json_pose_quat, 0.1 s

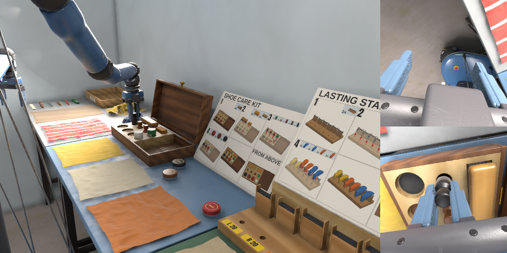R 658 -212 93, 0 0 -100, 70 -71 0, 23. L 519 339 167, 0 0 -100, 0 -100 0, 94. Base. Camera -808 -805 548, 93 20 -31, 21 -98 0
{"right": {"position": [0.658, -0.212, 0.093], "rotation": [0.001, 0.925, 0.381, -0.001], "gripper": 0.023}, "left": {"position": [0.519, 0.339, 0.167], "rotation": [0.000, -1.000, 0.000, 0.000], "gripper": 0.094}, "base": [0.000, 0.000, 0.000]}

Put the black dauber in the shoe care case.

{"right": {"gripper": 0.000}}
